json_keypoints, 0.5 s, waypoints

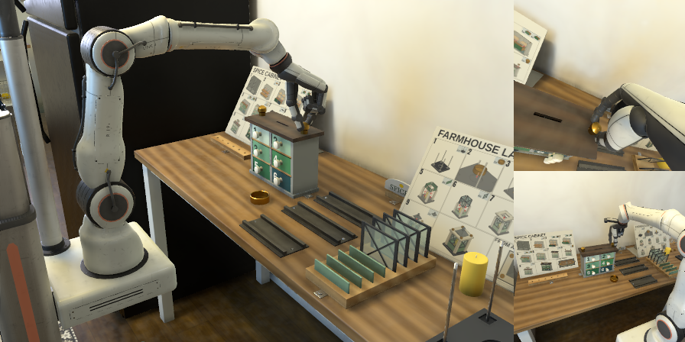R 663 -7 233, 1 0 -100, 97 -25 0, 3, tips 7 49 177, 35 84 177, 9 63 99, -14 59 88, -31 57 80. Base. Camera -218 -1162 694, 48 78 -39, 85 -53 -2
{"arm": {"points": [662.4, -7.3, 352.9, 651.8, -4.1, 232.8, 674.2, -9.9, 232.9], "thumb": [6.8, 49.1, 176.5], "index": [35.3, 83.6, 177.4], "middle": [8.9, 63.3, 99.0], "ring": [-14.0, 58.6, 88.4], "little": [-30.6, 57.5, 79.6]}, "base": [0.0, 0.0, 0.000]}

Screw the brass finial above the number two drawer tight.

{"arm": {"points": [662.2, -7.3, 352.9, 653.0, -4.5, 232.9, 672.5, -9.5, 233.0], "thumb": [24.5, 59.2, 172.5], "index": [24.9, 73.6, 172.9], "middle": [8.9, 63.2, 99.0], "ring": [-14.1, 58.6, 88.5], "little": [-30.4, 57.6, 79.2]}, "base": [-0.1, -0.1, 0.000]}
